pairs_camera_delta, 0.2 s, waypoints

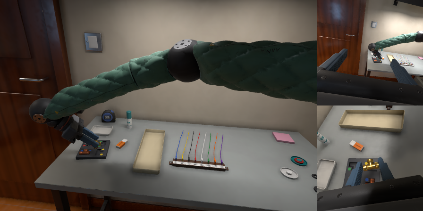R -250 140 719, 65 58 48, 30 38 -87, 39. L -500 43 113, 15 -32 93, 98 15 -11, 110. Camera 495, 3 -92 -40

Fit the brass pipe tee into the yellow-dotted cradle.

R: position x=+2 y=+3 z=+7 rotation rx=-0.2 ry=+7.3 rz=+3.4 grip=-10 | L: position x=+0 y=+0 z=+0 rotation rx=+0.0 ry=+0.0 rz=+0.1
